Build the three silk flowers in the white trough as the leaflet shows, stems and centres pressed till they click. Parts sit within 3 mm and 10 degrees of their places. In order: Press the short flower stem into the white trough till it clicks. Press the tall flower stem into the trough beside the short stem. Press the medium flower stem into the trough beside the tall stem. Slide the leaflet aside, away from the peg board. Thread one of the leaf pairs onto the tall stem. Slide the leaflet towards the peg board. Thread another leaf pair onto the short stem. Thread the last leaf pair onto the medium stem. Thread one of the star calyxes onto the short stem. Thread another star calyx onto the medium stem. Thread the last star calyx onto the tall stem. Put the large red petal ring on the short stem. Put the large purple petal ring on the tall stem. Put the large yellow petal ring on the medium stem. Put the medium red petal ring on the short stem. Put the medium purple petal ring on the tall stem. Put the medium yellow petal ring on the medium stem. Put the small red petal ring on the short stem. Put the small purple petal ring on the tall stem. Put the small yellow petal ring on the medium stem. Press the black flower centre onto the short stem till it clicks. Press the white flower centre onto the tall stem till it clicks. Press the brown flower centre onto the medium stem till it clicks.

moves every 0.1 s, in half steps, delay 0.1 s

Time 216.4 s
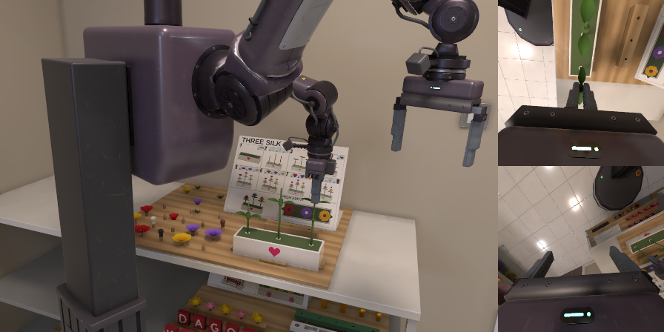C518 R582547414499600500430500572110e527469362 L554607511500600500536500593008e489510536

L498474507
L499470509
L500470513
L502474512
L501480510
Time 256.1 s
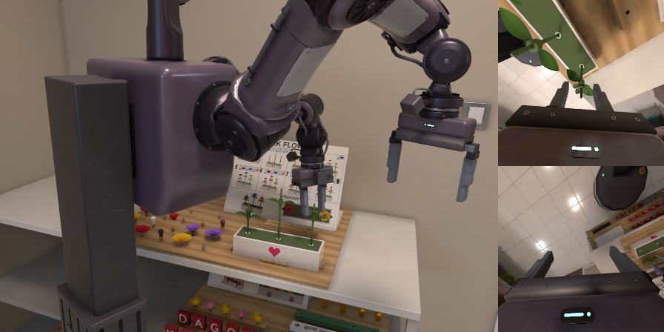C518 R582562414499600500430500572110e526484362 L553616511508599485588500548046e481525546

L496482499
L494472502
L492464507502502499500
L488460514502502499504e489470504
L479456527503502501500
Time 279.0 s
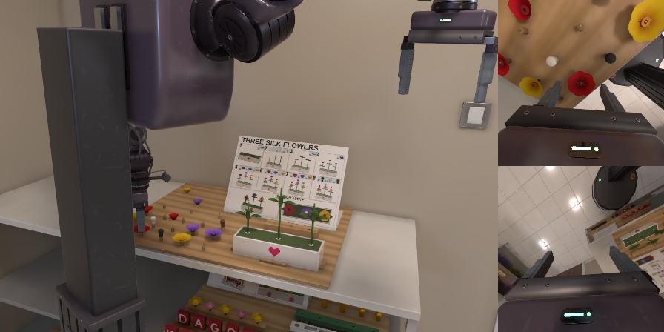C518 R582522414500600500430500572110e527444363 L421648546500600500530500405068e388511557

L499520498
hold
L497502499
L497500499502500499480
hold
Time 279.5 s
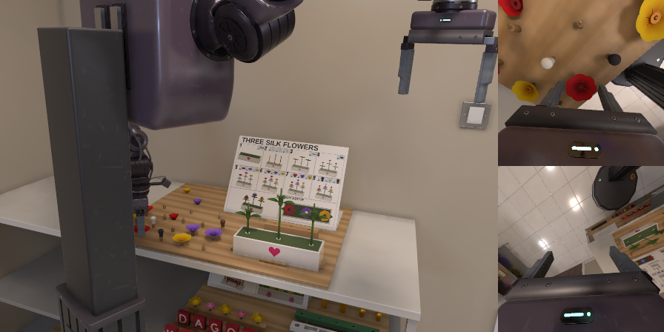C518 R582522414500600500430500572110e527444363 L421651546500600500531500405058e389513557

L499498498
hold
L499498498500500500494
hold
L500500500500500500490
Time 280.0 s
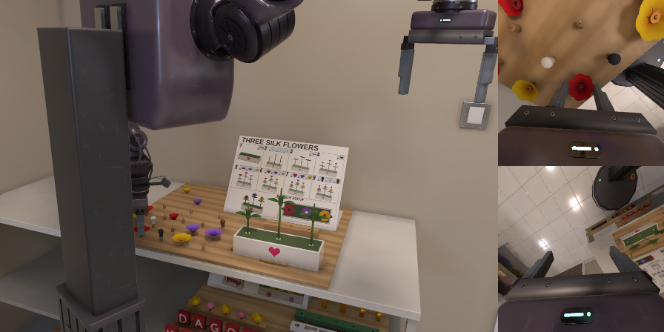C518 R582522414500600500430500572110e527444363 L421650546500600500531500405047e389512557

hold
L499500498499500498504
hold
L499500498500500500500
hold
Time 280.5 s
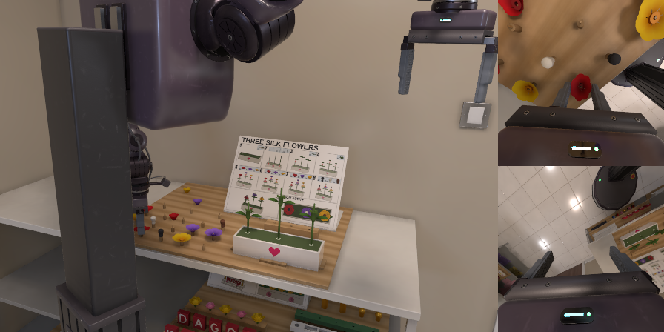C518 R582522414500600500430500572110e527444363 L421650545500600500531500405048e389512557

hold
hold
L499492498
L499484498
L499474498
L499470498
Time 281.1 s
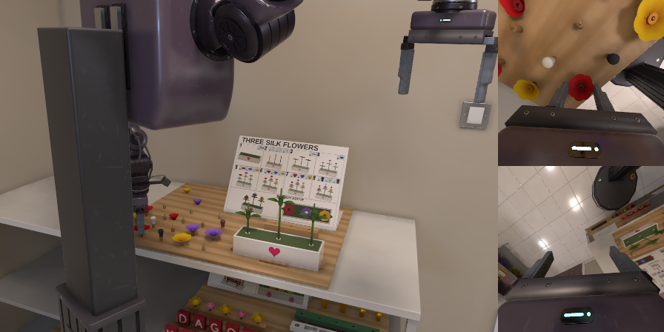C518 R582522414500600500430500572110e527444363 L421648546500600500531500405048e387510557

L501480497
L505490496
L513486496
L525478494
L540468488
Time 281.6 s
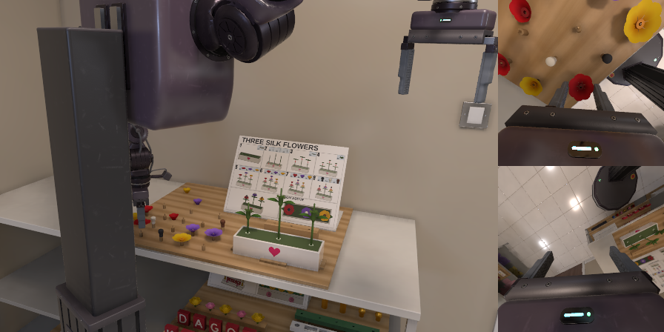C518 R582522414500600500430500572110e527444363 L424643545500600500531500405048e385508556

L554458485500502500500
L568448483
L577440478
L583434477
L587432477500502500500
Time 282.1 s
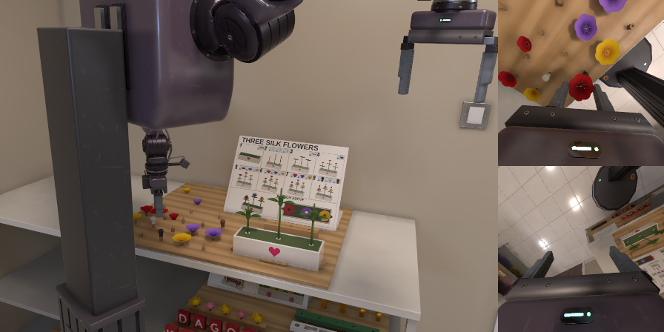C518 R582522414500600500430500572110e527444363 L442629540500600500530500405048e390507559

L588432479
L588434479e575506531
L589436477e592502532
L589440477501502502500e597504529
L593448476
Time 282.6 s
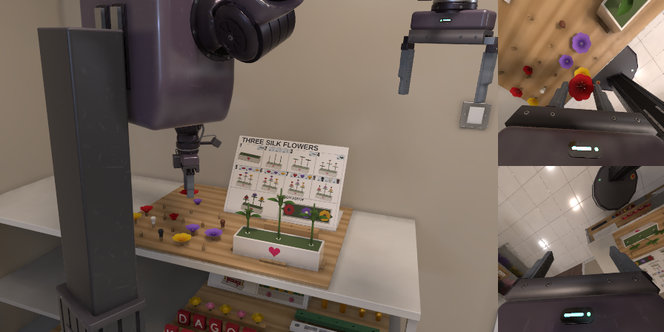C518 R582522414500600500430500572110e527444363 L467610535500600500529500404048e410509567

L597458474500502500500
L595470475e609492508
L591480476e617474500
L580492480e603470494
L564500484
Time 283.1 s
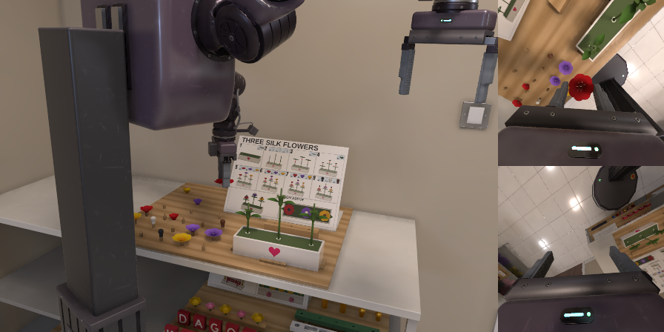C518 R582522414500600500430500572110e526444363 L494602528500600500527500404048e441505568

L545506488
L527508492499502498500
L511506496
L502504499
L500502500500500500500
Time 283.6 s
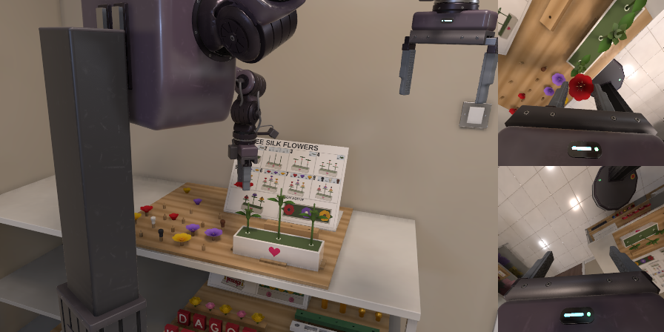C518 R582522414500600500430500572110e526444362 L503603526500600500527500404048e448507566

hold
hold
hold
hold
hold
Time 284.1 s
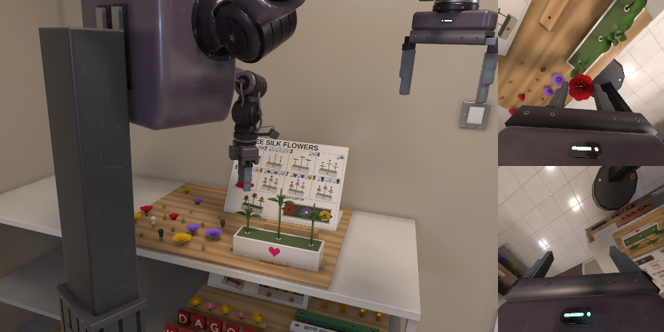C518 R582522414499600500430500572110e526444363 L504604526500600500527500404048e448507566

L494500500
L492500500
hold
hold
L498498501
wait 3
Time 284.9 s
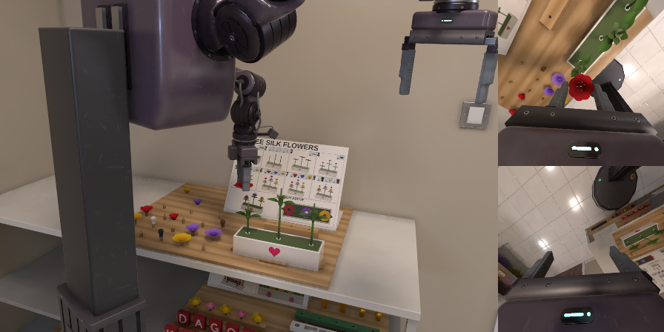C518 R582522414499600500430500572110e526444363 L503604526500600500527500404048e448507566

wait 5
L510510505
L520524511
L516536510
L508544506
L503538501
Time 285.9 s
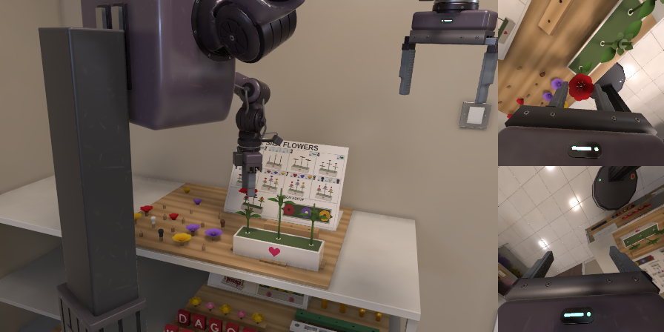C518 R582522414499600500430500572110e526444363 L507612528500600500527500404048e451510564

L498526501
L496516499
L497512499
hold
hold
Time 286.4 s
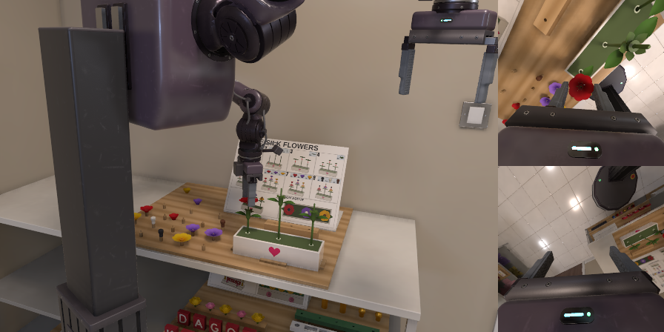C518 R582522414500600500430500572110e526444362 L507616528500600500527500404048e452513563

hold
hold
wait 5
L497510499
L497520499
L497522499
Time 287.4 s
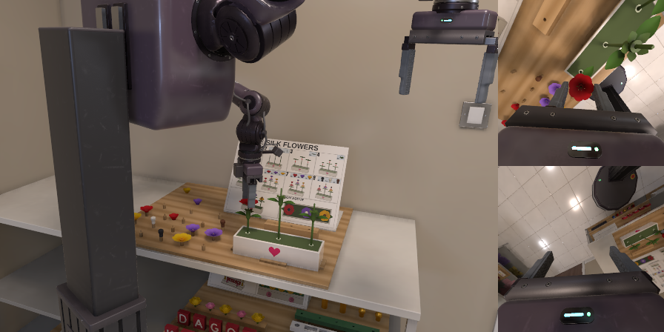C518 R582522414500600500430500572110e526444362 L507618528500600500527500404048e452514563

L500518500499500498522
L499512498
hold
hold
L497500499
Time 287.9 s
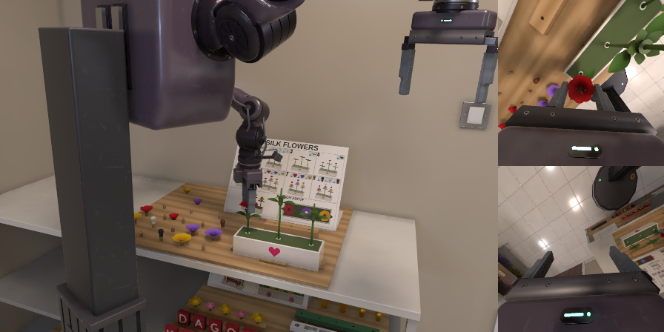C518 R582522414499600500430500572110e526444363 L507621528500600500527500404070e452516562

hold
hold
L498498501500500500500
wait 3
L496496501
L496492501
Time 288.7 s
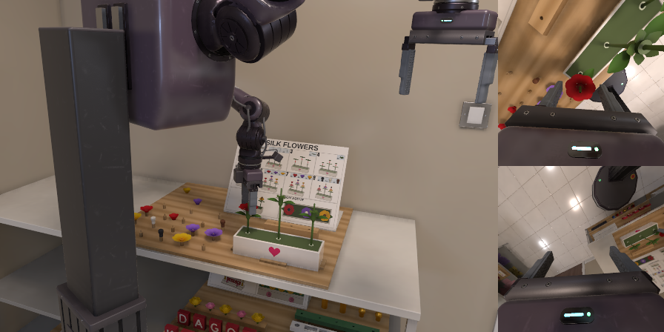C518 R582522414499600500430500572110e526444362 L507621528500600500527500404070e452515562

L496486499
L493478498
L486474496
L477472494500500500504
L464474492
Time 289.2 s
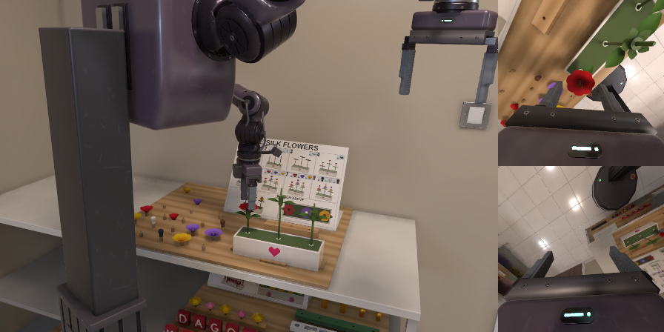C518 R582522414499600500430500572110e526444362 L506616527500600500527500404070e450513564

L454482493500498500500
L449500499e468494510
L445518506e465498509
L446538516500498500500
L452554527
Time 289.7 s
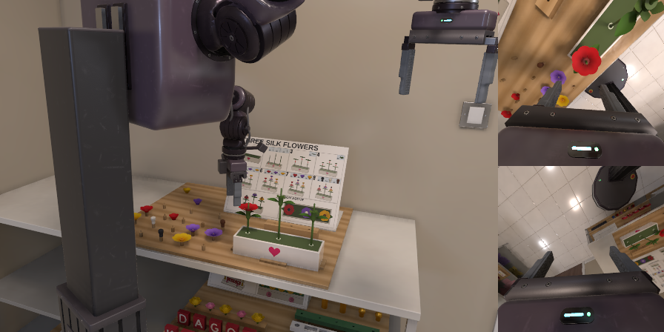C518 R582522414499600500430500572110e526444363 L493616527500600500528500404074e439512567

L457566536498498501500
L463572543
L467568544500498500500
L474560537
L480548529
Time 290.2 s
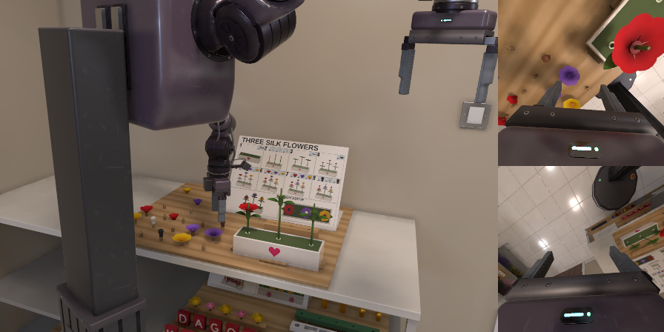C518 R582522414500600500430500572110e526444363 L483635538499600500530500405074e432518566

L484534522
L490520514
L494510506502498499500
hold
hold
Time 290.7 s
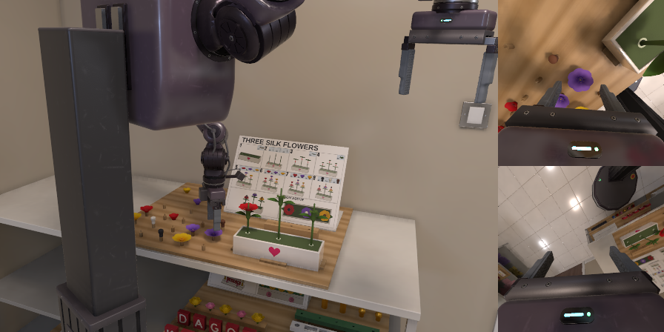C518 R582522414500600500430500572110e526444363 L480642542500600500530500405074e431520565

hold
hold
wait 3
L498510501499500498494
L498520501
L498528501
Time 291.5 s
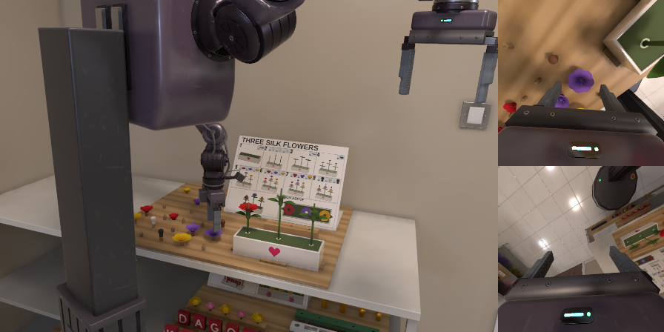C518 R582522414500600500430500572110e526444363 L480644543500600500530500405069e431521565

L498532501
L499526498
L499518498
L497510499
L497502499500500500500
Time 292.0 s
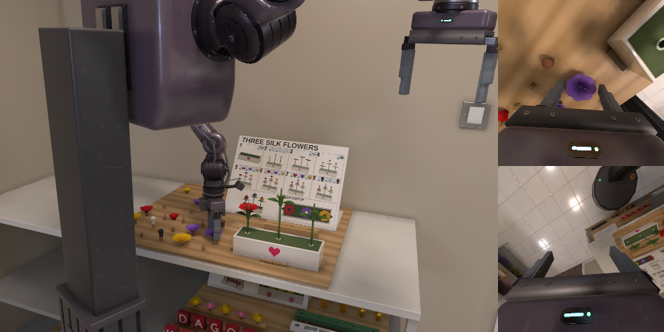C518 R582522414499600500430500572110e526444363 L480651543500600500531500405068e433525563

hold
L498498501500500500480
hold
hold
hold
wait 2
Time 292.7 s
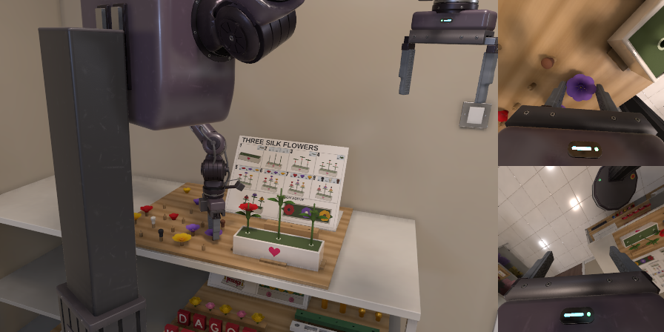C518 R582522414500600500430500572110e526444363 L480650543500600500530500405053e433525563

L498500501500500500492
hold
L499500498500500500490
hold
L497498499500500500504
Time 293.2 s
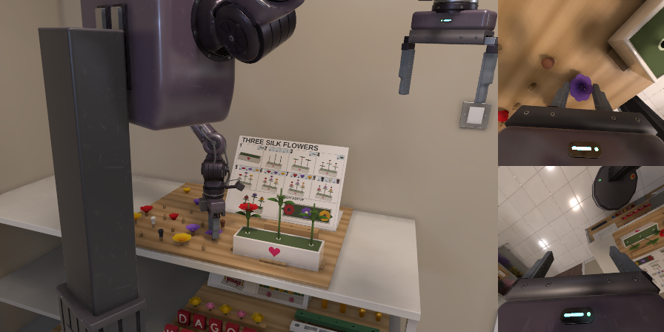C518 R582522414500600500430500572110e526444363 L480651543500600500531500405041e434525563

hold
hold
hold
hold
L498492501
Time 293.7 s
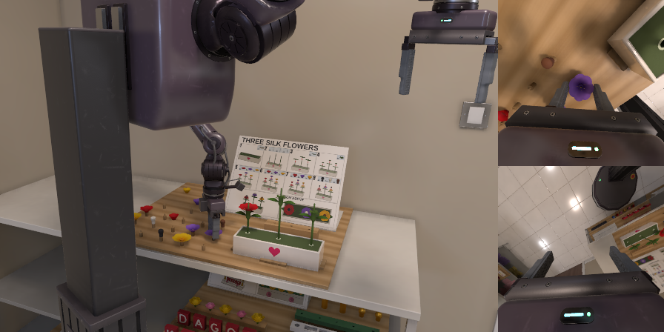C518 R582522414500600500430500572110e526444363 L480650543500600500530500405048e434525563

L498484501
L500476500
L498472501
L498478501
L500486500
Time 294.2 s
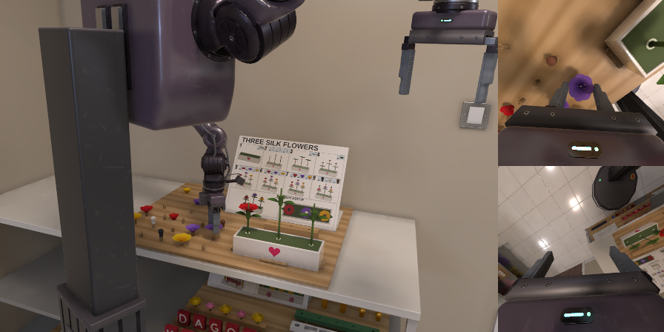C518 R582522414500600500430500572110e526444363 L480645543500600500531500405048e432522565

L504482501
L512468505
L519450507
L525436505
L533422505
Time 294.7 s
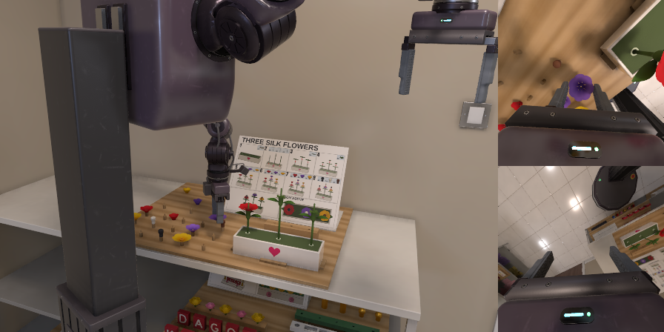C518 R582522414500600500430500572110e526444363 L486631544500600500530500405048e431517566

L540412500
L546406494500502500500
L554408485e541460504
L561414473
L564420462
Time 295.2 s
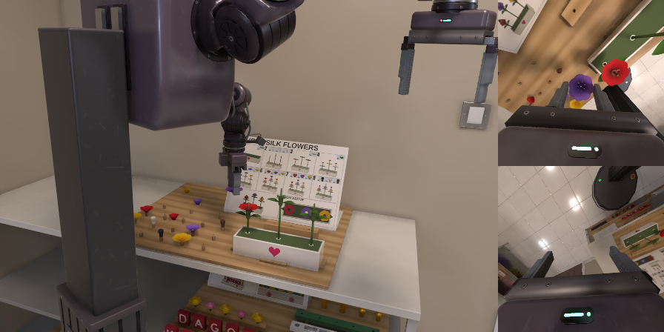C518 R582522414500600500430500572110e526444363 L499609541500600500530500405048e439507568

L565428453
L567436446e582458481
L566444444500502500500e592446472
L563452445e582454468
Re503500503 L552464451e567466467
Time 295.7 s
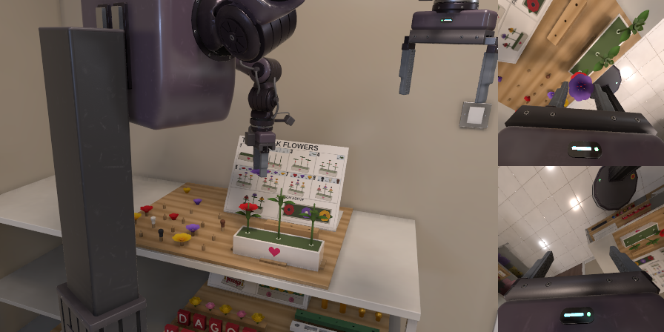C518 R582522414500600500430500572110e526444362 L519592527500600500529500404048e460495562

L540474460e556466466
L527484473e539476476
L516494483
L506500492
L501502497500500500500
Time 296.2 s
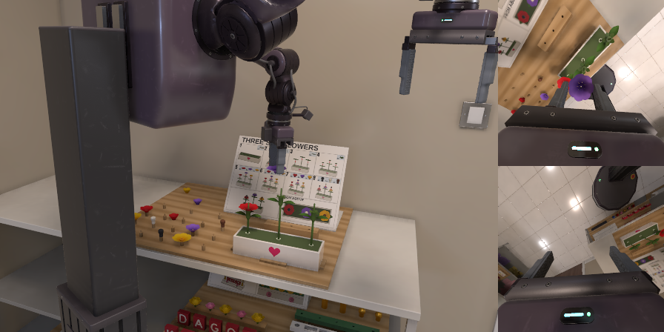C518 R582522414499600500430500572110e526444362 L526588520500600500529500404048e469491557

hold
L497500499
hold
hold
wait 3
L508510500
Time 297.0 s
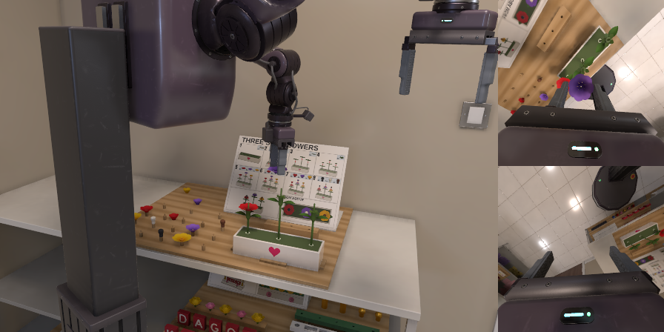C518 R582522414500600500430500572110e526444362 L527589519500600500529500404048e470491556

L518524499
L516536499
L508544500
L498538501
L496526499
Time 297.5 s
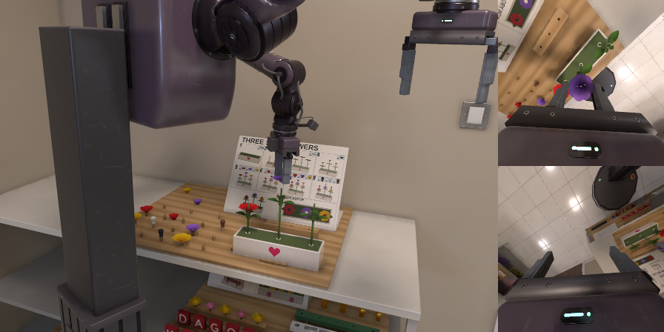C518 R582522414499600500430500572110e526444362 L530598519499600500529500404048e473497553

L496516499
L496510499
L497506499
hold
hold
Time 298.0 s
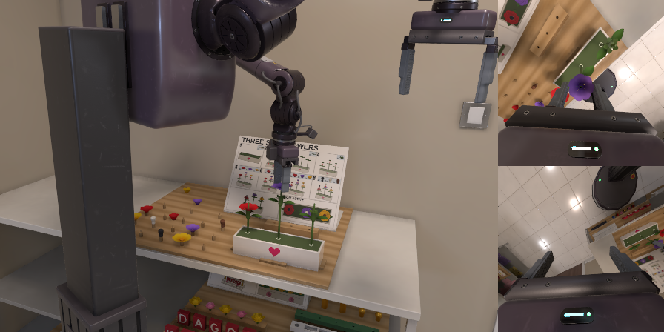C518 R582522414500600500430500572110e526444362 L530601519500600500529501404048e474498553

hold
hold
L496508499500502500500
L496518499500504500500
L498522501500504500500
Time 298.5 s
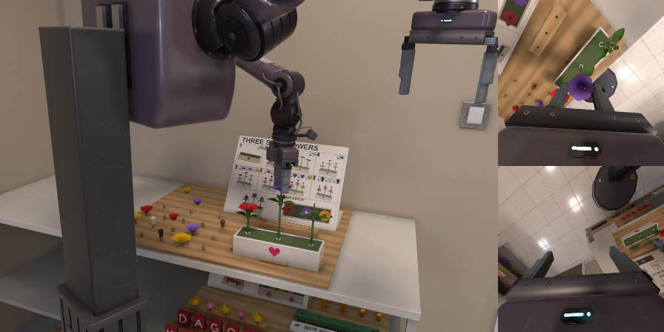C518 R582522414499600500430500572110e526444362 L530603519499600501527501404048e474499553

L498520501499504498522
hold
L496502499
hold
hold
